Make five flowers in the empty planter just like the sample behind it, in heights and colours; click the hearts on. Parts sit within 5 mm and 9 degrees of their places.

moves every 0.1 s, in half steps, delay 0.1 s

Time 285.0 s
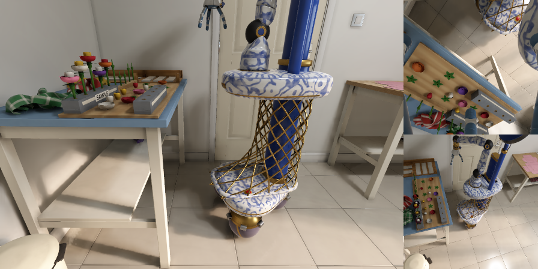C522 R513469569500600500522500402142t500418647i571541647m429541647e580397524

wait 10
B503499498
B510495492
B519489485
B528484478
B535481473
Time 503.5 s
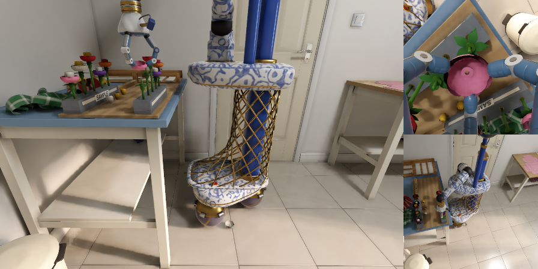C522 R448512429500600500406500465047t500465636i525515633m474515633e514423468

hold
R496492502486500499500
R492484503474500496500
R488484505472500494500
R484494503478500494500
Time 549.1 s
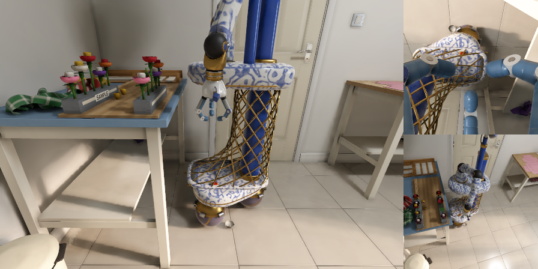C522 R511559432500599511413494549040t500472633i524514633m476514633e538430463

R502500499496534500500e507500501
R502500499494534501500
R504500498494534501500
R504498498495534503500
R504498498495534503500
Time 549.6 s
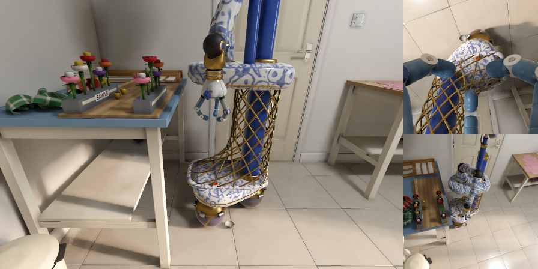C522 R512559432502600507431497572040t500472633i524514633m476514633e539430464

R504500500495534503500
R504500500495534503500
R505500497495536503500
R506500499497532503500
R504500500499518503500
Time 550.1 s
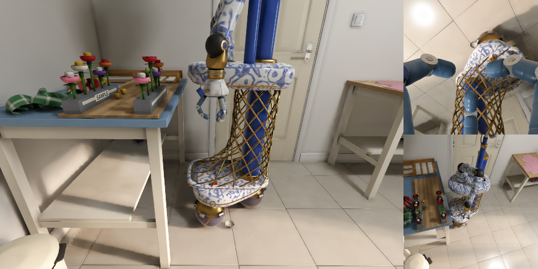C522 R514559431501600501462500592040t500472633i524514633m476514633e542429465

R502498499498506501500
hold
R500500500500500500500
R500500500
E499500
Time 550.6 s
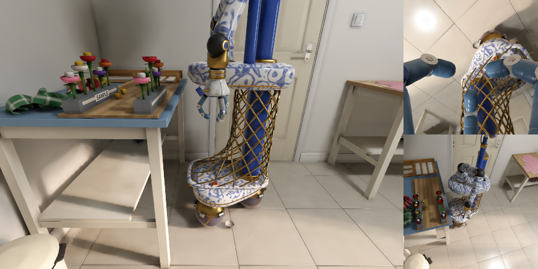C522 R514559431500600500467500594040t500472633i524514633m476514633e544429465

E490501
E471502
E446504
E420505
E396507
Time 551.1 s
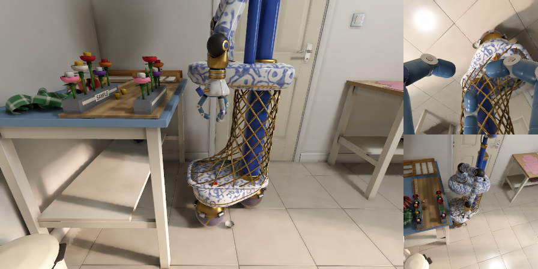C522 R514559431500600500467500594040t500472633i524514633m476514633e544429465

E374508
E355509
E340510
E329511
E325511
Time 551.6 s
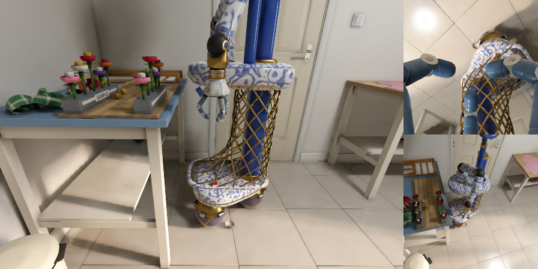C522 R514559431500600500467500594040t500472633i524514633m476514633e544429465

E324511
E329511
E338511
E352510
E370508
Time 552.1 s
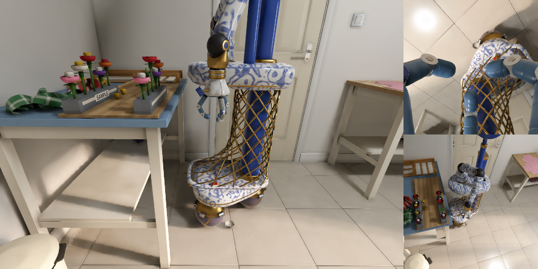C522 R514559431500600500467500594040t500472633i524514633m476514633e544429465

E392507
E417505
E444504
hold
hold
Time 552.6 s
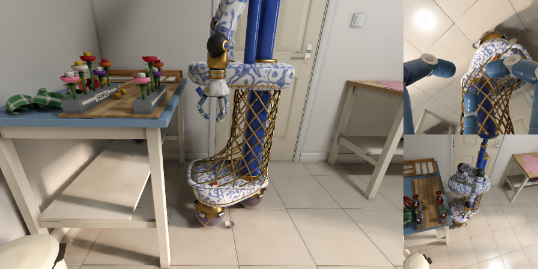C522 R514559431500600500467500594040t500472633i524514633m476514633e544429465

hold
hold
hold
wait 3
Re487496499
Re474490501
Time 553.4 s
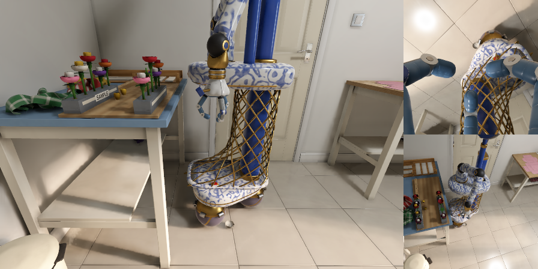C522 R514559431500600500466500594040t500472633i524514633m476514633e544429465

hold
hold
hold
B500496500
B501486500
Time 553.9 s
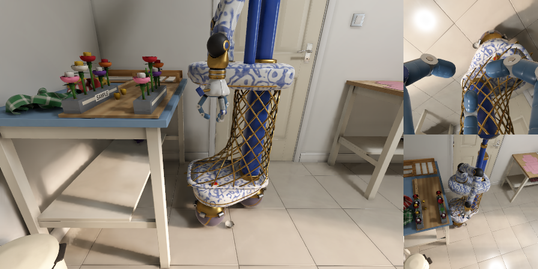C522 R514559431500600500467500594040t500472633i524514633m476514633e540428465

B502472500
B502460500
B502453500
B503449500
B503450500
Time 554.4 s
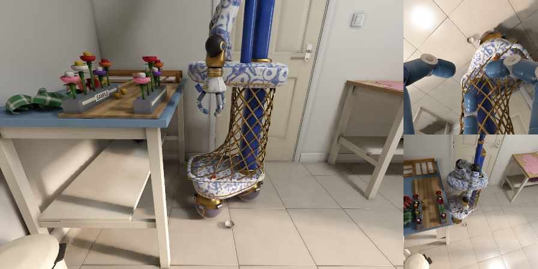C522 R513559450500600500466500594040t500472633i524514633m476514633e539428482

B502456500
B502467500
B501482500
B498494500
B491500500
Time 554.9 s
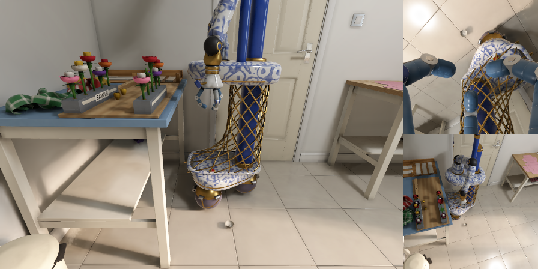C522 R511559468500600500467500594040t500472633i524514633m476514633e538428502

B481500500
B471500500
B462500500
B454501499
B446501499
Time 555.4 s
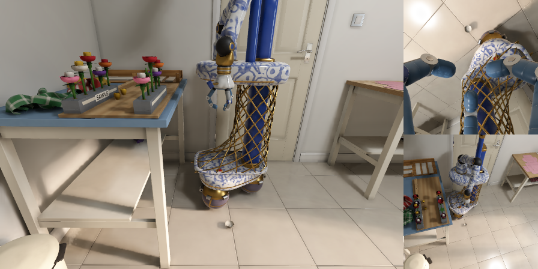C522 R524559468500600500466500594040t500472633i524514633m476514633e550428502

B440500500
B436500500
B433500500
B431500500
B432500500
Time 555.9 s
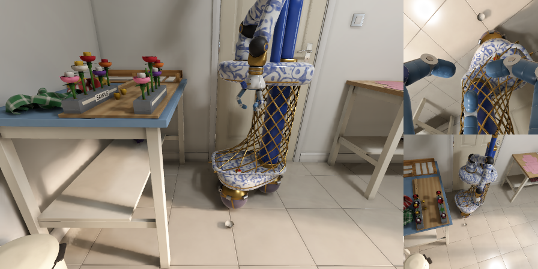C522 R556559468500600500467500594040t500472633i524514633m476514633e583428502

B435500500
B438500499
B443500500
B449500500
B457500500
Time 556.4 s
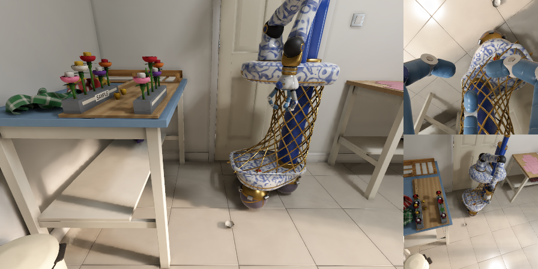C522 R594559468500600500467500594040t500472633i524514633m476514633e617428503

B465500500
B474500500
B485500500
hold
hold
